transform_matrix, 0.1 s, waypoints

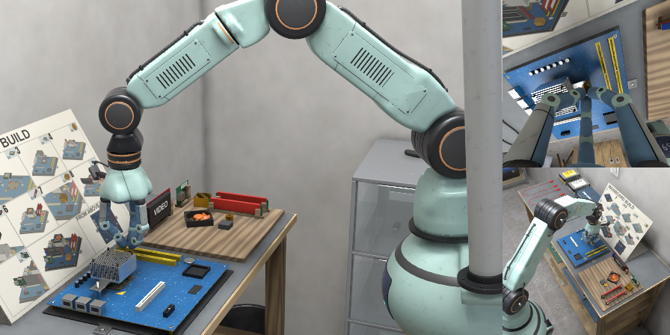R 540 190 79, 1 0 -100, -80 -60 -1, 3, tips 0 -9 147, 9 6 147, -8 4 146. Base. Camera 3 1193 605, 27 -91 -32, -96 -28 0
matrix: 0.601 -0.799 0.011 0.540 -0.799 -0.601 0.002 0.190 0.005 -0.011 -1.000 0.079; gripper: 0.003; thumb: 0.000 -0.009 0.147; index: 0.009 0.006 0.147; middle: -0.008 0.004 0.146
base: 0.000 0.000 0.000

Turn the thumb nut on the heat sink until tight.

matrix: 0.629 -0.778 0.011 0.540 -0.778 -0.629 0.003 0.190 0.005 -0.011 -1.000 0.077; thumb: 0.000 -0.009 0.146; index: 0.008 0.006 0.147
base: -0.001 0.000 0.000
